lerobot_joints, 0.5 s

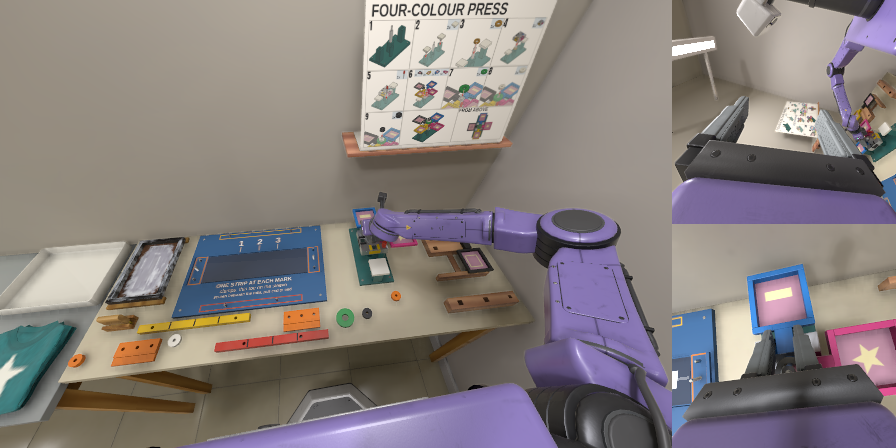R joints 92 45 63 101 29 59 65, 617 -205 930, 62 -2 -79, -3 -100 0, 28. L joints 152 125 84 138 16 -74 80, 215 253 1434, 14 -97 20, 0 -20 -98, 94. Torso joints 825. Base. Head -8 49. Camera 127 -11 1538, 65 -10 -75, -15 -99 0
{"right_j1.pos": 92.3, "right_j2.pos": 45.5, "right_j3.pos": 63.3, "right_j4.pos": 100.6, "right_j5.pos": 28.6, "right_j6.pos": 59.2, "right_j7.pos": 64.7, "right_grip.pos": 30, "left_j1.pos": 152.3, "left_j2.pos": 125.3, "left_j3.pos": 83.5, "left_j4.pos": 138.0, "left_j5.pos": 16.0, "left_j6.pos": -74.3, "left_j7.pos": 79.9, "left_grip.pos": 100, "t1.pos": 825.2, "forward.pos": 0.0, "left.pos": 0.0, "turn_left.pos": 0.0, "pan.pos": -8.4, "tilt.pos": 48.9}

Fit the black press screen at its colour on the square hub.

{"right_j1.pos": 96.5, "right_j2.pos": 48.9, "right_j3.pos": 63.3, "right_j4.pos": 103.6, "right_j5.pos": 32.8, "right_j6.pos": 60.6, "right_j7.pos": 60.3, "right_grip.pos": 53, "left_j1.pos": 152.3, "left_j2.pos": 125.3, "left_j3.pos": 83.5, "left_j4.pos": 138.0, "left_j5.pos": 16.0, "left_j6.pos": -74.2, "left_j7.pos": 79.9, "left_grip.pos": 100, "t1.pos": 825.2, "forward.pos": 0.0, "left.pos": 0.0, "turn_left.pos": 0.0, "pan.pos": -8.4, "tilt.pos": 48.9}
